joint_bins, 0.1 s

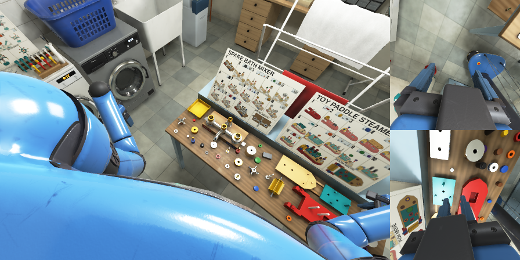R joints 53 22 86 0 -108 36, 372 -597 138, 0 1 -100, -100 -3 0, 27. L joints 51 13 102 0 -115 -51, 348 540 157, 0 0 -100, 0 -100 0, 94. Torso joints 811. Base. Camera 90 25 868, 44 18 -88, 39 -92 0

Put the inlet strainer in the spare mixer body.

131 134 115 128 135 139 74 128 128 128 128 128 128 255 128 128 128 128
